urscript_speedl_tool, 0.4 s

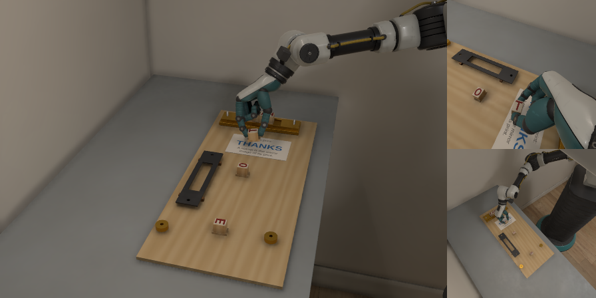R 77 589 1019, 4 88 -48, -97 14 18, 10, tips 15 29 124, 16 62 125, 7 44 64, -10 41 57, -22 41 52. Base. Camera 654, 1 53 85, 100 -1 0

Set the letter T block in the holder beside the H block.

speedl(in_tool([-0.030, 0.022, -0.043, -0.53, 0.16, 1.01]), a=5)
rq_move(255)
set_thumb([0.000, 0.000, 0.000])
set_index([0.000, 0.000, 0.000])
set_middle([0.000, 0.000, 0.000])
set_ring([0.001, 0.004, -0.001])
set_little([-0.001, 0.003, -0.002])
set_base([0.000, 0.000, 0.000])
